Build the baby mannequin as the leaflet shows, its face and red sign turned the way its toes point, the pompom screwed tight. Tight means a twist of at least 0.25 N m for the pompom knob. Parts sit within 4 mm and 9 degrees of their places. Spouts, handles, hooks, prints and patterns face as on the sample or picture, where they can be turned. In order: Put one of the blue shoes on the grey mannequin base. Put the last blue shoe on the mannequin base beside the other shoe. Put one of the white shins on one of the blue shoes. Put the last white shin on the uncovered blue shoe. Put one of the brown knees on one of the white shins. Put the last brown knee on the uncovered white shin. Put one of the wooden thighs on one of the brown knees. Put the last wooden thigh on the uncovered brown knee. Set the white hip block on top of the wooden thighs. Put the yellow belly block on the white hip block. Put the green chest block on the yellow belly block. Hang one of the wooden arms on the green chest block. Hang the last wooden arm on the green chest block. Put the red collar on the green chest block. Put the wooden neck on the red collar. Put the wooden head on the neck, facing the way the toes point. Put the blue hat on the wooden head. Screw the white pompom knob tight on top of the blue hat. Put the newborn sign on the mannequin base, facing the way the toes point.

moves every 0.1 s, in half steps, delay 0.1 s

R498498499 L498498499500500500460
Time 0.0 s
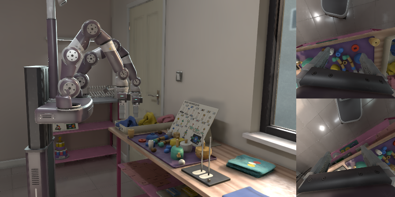C509 R462581605500600500490500600094e424466591 L478598693501600500490500600094e440482685

R497498488 L504504499500496500460
R497498474500502500500 L515512496501488502460
R499496442500514500500 L527524493499468504500
R501494409500528500500 L535536491496444509500
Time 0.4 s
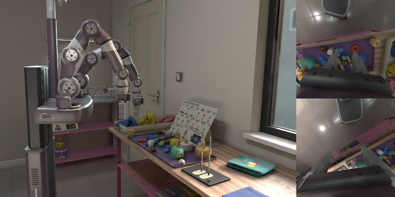C509 R462580599499600500494500600094e424466588 L481601692499600500480500598043e444485685

R500492382500542500500 L535544491495424512500
R496492369498554501500 L532544489493412512500
R495490365498562501500 L530540490490406511500
R495490365498566501500 L528540490488404509500
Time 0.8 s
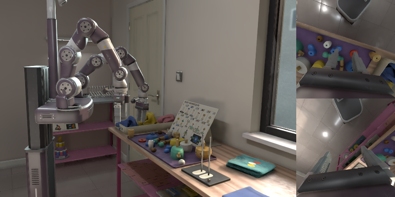C509 R462579574499600502529499596094e422465578 L488610690492599491428500569043e453497687

R498494368496566499500 L528538490486406508500
R500498366496564501500 L530538490485406504500
R498504376496552501500 L533538491484406502500
R498514391496540501500 L533538491484406500500
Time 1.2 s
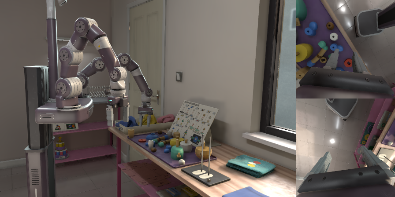C509 R463579547499600502566499575094e424467567 L495618688498597477400500509043e457506692

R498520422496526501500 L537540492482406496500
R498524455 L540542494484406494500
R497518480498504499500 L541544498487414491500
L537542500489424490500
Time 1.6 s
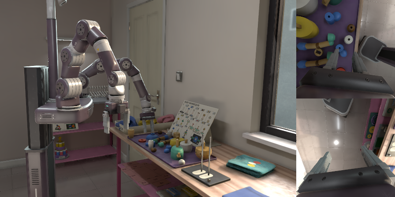C509 R463583536499600501575500566094e428470560 L503627686518594471415500447043e459513694

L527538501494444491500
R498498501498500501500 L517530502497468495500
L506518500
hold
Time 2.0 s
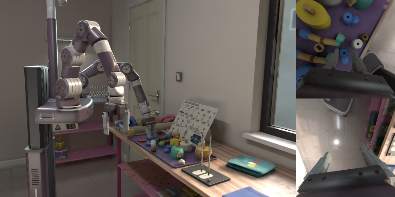C509 R463583536499600500575500566094e428470560 L508634686529592474432500426043e459520694

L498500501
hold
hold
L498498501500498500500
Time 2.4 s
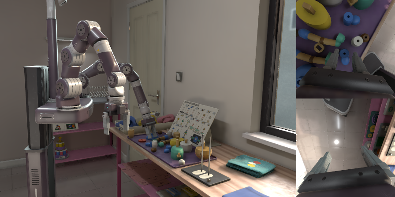C509 R463583536499600500575500566094e428470560 L508634686529592474432500427043e459520693

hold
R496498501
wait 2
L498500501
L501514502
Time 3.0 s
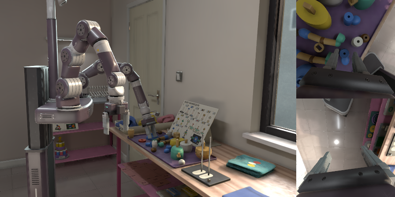C509 R463583536499600500575500566094e428470560 L508634686529592474433500426043e459520693

L501528502499500498500
L499540502
L498542501501498498500
L498536501
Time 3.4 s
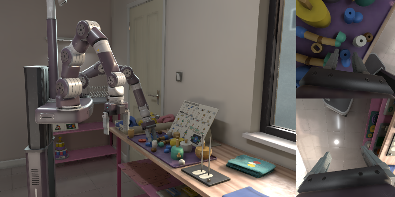C509 R463583536499600500575500566094e428470560 L508642687530592474433501426043e460527694

L498524501
L496512501500500500500
hold
hold
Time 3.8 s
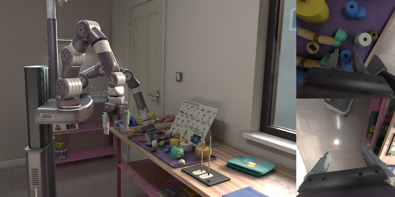C509 R463583536499600500575500566094e428470560 L508645687530592475433501425043e460530694

L498498501500500500460
L498498501500500500460
L498498501500500500465
hold
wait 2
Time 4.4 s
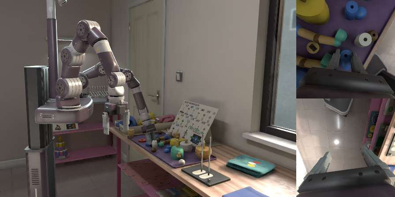C509 R463583536499600500575500566094e428470560 L508645687530592475433501425035e460530694

hold
hold
hold
L496496501
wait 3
L498482501
L498462499
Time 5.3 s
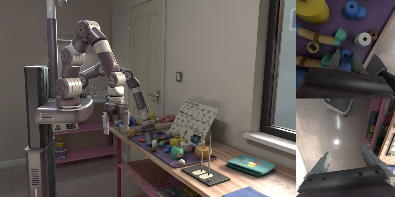C509 R463583536499600500575500566094e428470560 L508645687530592475433501425035e460529694

L495442497501508498500
L492432494505518495500
L486430485511540489500
L477436475521564484500
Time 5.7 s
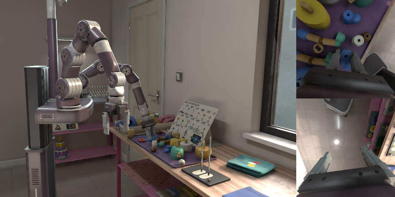C509 R463583536499600500575500566094e428470560 L507633686531592475427506432035e457517692

L473442468525578479500
L472448464527586476500
L472454464527588476500
L474458463529590478500
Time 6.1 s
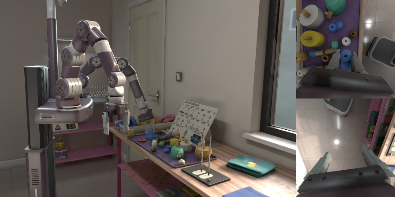C509 R463583536499600500575500566094e428470560 L502622679531592475405527483035e450507687

L476462463529590476500
L476464465529590476500
L479466466529588476500
L481466466529588478500
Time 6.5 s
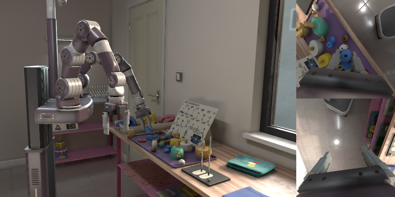C509 R463583536499600500575500566094e428470560 L498614672531592475421539548035e442502681

L483468465529588478500
L483470467531588477500
L485468467531588477500
L483470467531586477500
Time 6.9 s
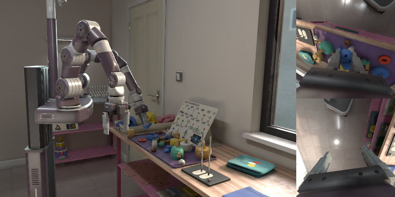C509 R463583536499600500575500566094e428470560 L494607664531592477474532591035e435498676

L485470467532586479500
L487470466532586479500
L489470468532586481500
L489472468534586481500
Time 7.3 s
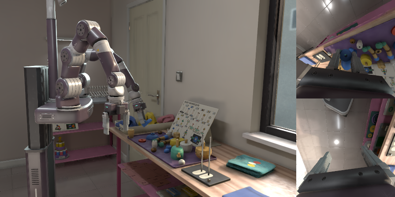C509 R463583536499600500575500566094e428470560 L492601657531593480537508593035e429494672

L491472465534586481500
Re498500501 L491472465535584483500e490476478
L493470465537586484500
L493470465539586483500
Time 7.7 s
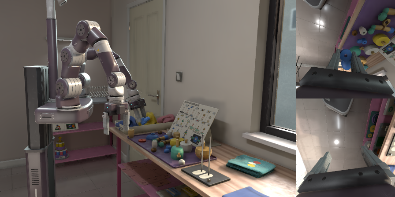C509 R463583536499600500575500566094e428470560 L490596650532593484583480552035e427489667

L494470462540584485500
L496470460540584487500
L498472459541584489500
L498472459543584491500
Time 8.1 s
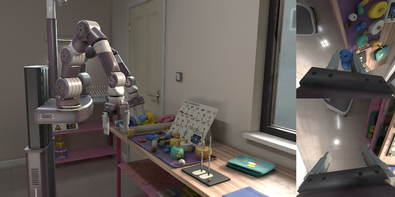C509 R463583536499600500575500566094e428470560 L490590641534594492593465488035e424486662

L499470457544584493500
L502472454544582495500
L505474447545580497500
L508476444545576498500
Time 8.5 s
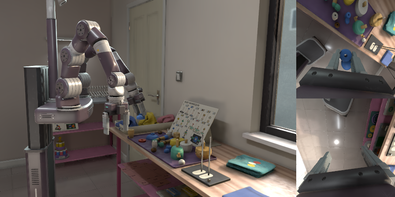C509 R463583536499600500575500566094e428470560 L490584632536593501565476428035e424485655

L509484446539564500500
L510492452529548501500
L507506465516526500500
L505514478506512500500
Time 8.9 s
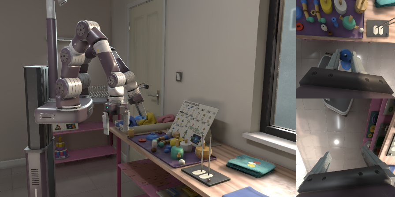C509 R463584536499600500575500566094e428470560 L493582620538592510529499404035e426488647

L502512491
L499502498
hold
hold
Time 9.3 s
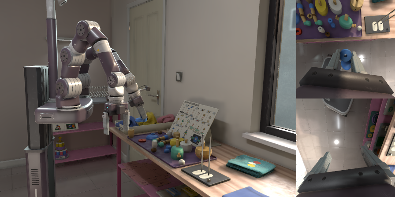C509 R463583536499600500575500566094e428470560 L493584618538592511527500404035e427489645

hold
hold
B502499500
B509495499
B519490498
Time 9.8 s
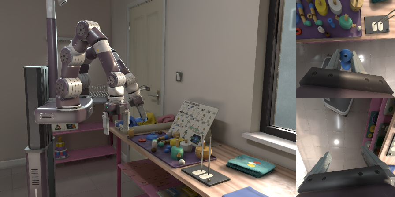C509 R463583536500600500575500566094e429470559 L494583618539592510527500404035e429489645

B529485498
R508502498 B539481497
B546477496
B553473496
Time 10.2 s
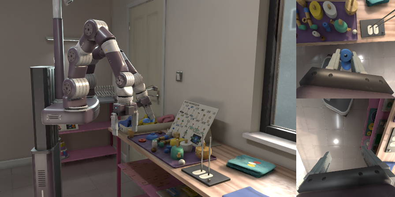C509 R478583529500600500576500565094e444470553 L510584611539592510526500403035e444489638

B557470496
B561468495
B562468495
B562468495
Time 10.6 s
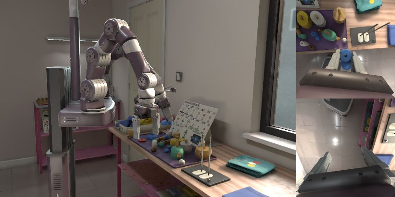C509 R503583517499600500577500564094e469470541 L535584598539592510525500403035e470489627

B559470495
B556471495
B549475496
B542479497
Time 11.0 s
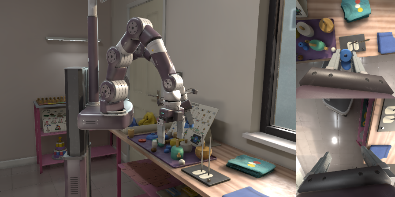C509 R526584505499600500577500563094e492470531 L560584586538592509523500403035e494489616

B535483498
B525487498
B514492499
hold
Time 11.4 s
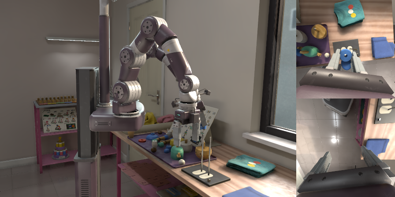C509 R537584500499600500578500563094e503470526 L571584581538592509523500403035e505489611

hold
hold
hold
hold
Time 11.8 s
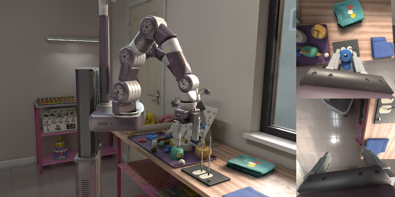C509 R536583500500600500578500563094e503470525 L570583581539592509523500403035e506489611

hold
hold
hold
hold
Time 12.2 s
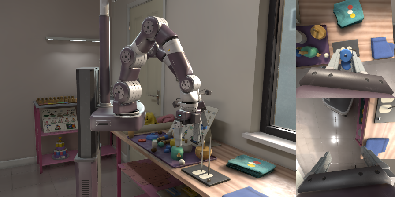C509 R537583500499600500578500563094e503470525 L571584581539592509523500403035e506489611

hold
L499510502
L499522504
L500524506
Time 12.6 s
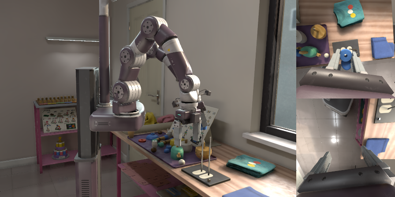C509 R537583500499600500578500563094e503470525 L571586581539592509523500403035e506490610

L497520505
hold
L497502503
L499498502
